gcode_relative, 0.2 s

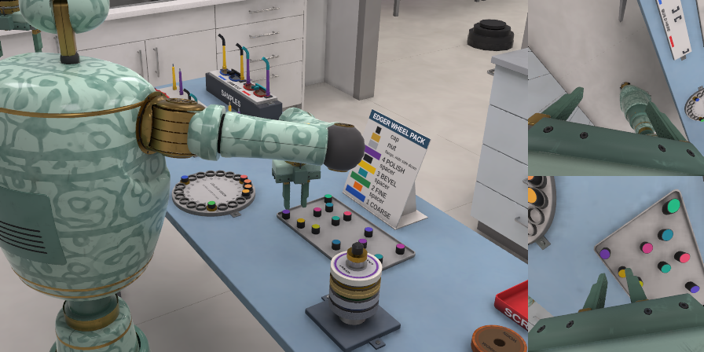R 387 -351 66, 0 1 -100, 61 -80 -1, 32. L 394 483 337, 0 0 -100, 23 -97 0, 110. Base. Camera -941 -879 911, 80 37 -47, 42 -91 0

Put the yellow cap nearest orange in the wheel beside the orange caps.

T1 G91 G1 X-4.9 Y-13.3 Z-11.1 A-0.1 B0.0 C0.5 S32.4
